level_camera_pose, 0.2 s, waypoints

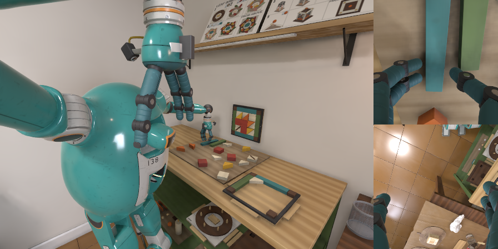R -33 83 292, 0 100 0, 39 0 92, 126, tips 0 -75 146, 12 74 147, -12 74 147. L 149 490 1243, -1 100 0, 52 0 -85, 38, tips 0 28 146, 12 -27 147, -12 -27 147. Base. Camera 534, 0 28 96, 100 0 0
R492521323500600500539500592126t500500500i500500500m500500500 L537622561499600500552500415038t500500500i500500500m500500500 B500500500

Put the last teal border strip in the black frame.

L537626561500600500552500415033t500496499i500504499m500503500
